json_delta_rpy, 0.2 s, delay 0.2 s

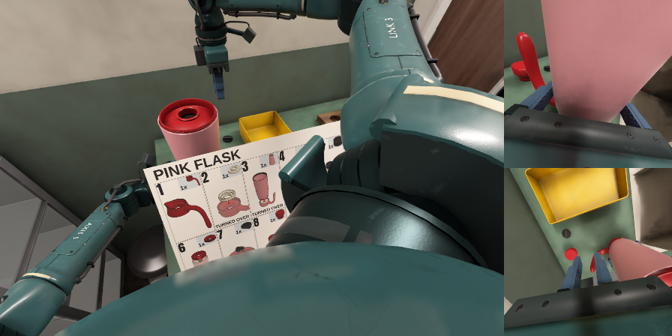R 482 -426 250, -1 0 -100, -81 58 1, 24. L 437 -286 83, -18 -96 -22, -98 19 -1, 107. Base. Head -51 48. Camera 78 -62 542, 42 -52 -75, -78 -62 0

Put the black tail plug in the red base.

{"right": {"position": {"x": 12.0, "y": -17.3, "z": -42.1}, "rotation": {"roll": -0.2, "pitch": -0.1, "yaw": -4.8}}, "left": {"grip": 0.88}}
